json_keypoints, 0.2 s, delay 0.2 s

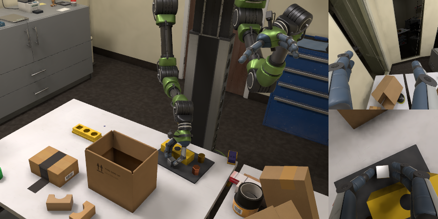R 611 108 784, 36 -22 -91, -51 -86 0, 38, tips 0 -28 146, 12 27 147, -12 27 147. L 740 427 1397, 98 12 -16, 6 -93 -37, 126, tips 0 75 145, 12 -74 147, -12 -74 147. Camera 1649 522 1719, -78 -35 -52, -44 90 5
{"right": {"points": [567.9, 134.4, 893.2, 626.0, 133.3, 784.3, 596.7, 83.6, 784.5], "thumb": [0.0, -28.2, 145.8], "index": [11.5, 26.6, 147.0], "middle": [-11.5, 26.6, 147.0]}, "left": {"points": [622.1, 412.1, 1416.8, 743.6, 359.1, 1370.4, 735.5, 494.7, 1424.2], "thumb": [0.0, 75.2, 145.4], "index": [11.5, -74.1, 146.5], "middle": [-11.5, -74.1, 146.5]}}

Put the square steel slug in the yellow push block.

{"right": {"points": [567.5, 134.4, 890.3, 624.0, 130.4, 781.5, 598.2, 86.6, 781.6], "thumb": [0.0, -23.2, 145.8], "index": [11.5, 21.6, 147.0], "middle": [-11.5, 21.6, 147.0]}, "left": {"points": [621.9, 412.2, 1416.6, 743.4, 359.2, 1370.2, 735.3, 494.8, 1424.1]}}
